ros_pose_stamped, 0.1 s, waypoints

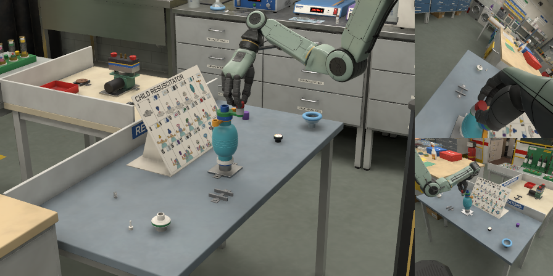R 515 161 267, 0 0 -100, -12 99 0, 19, tips 20 38 148, 31 77 149, 8 76 149, -13 48 75. Base. Camera -903 1617 994, 68 -62 -39, -68 -73 -2
pose: {position: {x: 0.5150, y: 0.1615, z: 0.2666}, orientation: {x: 0.061, y: -0.998, z: -0.001, w: 0.002}}
gripper: {position: 0.0191}
thumb: {thumb_x: 0.0196, thumb_y: 0.0382, thumb_z: 0.1475}
index: {index_x: 0.0307, index_y: 0.0765, index_z: 0.1492}
middle: {middle_x: 0.0079, middle_y: 0.0762, middle_z: 0.1489}
ring: {ring_x: -0.0133, ring_y: 0.0483, ring_z: 0.0755}
base: {forward: 0.0000, left: 0.0000, turn_left: 0.000}

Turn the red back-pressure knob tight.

pose: {position: {x: 0.5146, y: 0.1620, z: 0.2662}, orientation: {x: -0.009, y: -1.000, z: -0.001, w: 0.002}}
gripper: {position: 0.0041}
thumb: {thumb_x: 0.0216, thumb_y: 0.0572, thumb_z: 0.1416}
index: {index_x: 0.0294, index_y: 0.0667, index_z: 0.1470}
middle: {middle_x: 0.0079, middle_y: 0.0662, middle_z: 0.1450}
ring: {ring_x: -0.0133, ring_y: 0.0483, ring_z: 0.0725}
base: {forward: 0.0005, left: 0.0000, turn_left: 0.000}
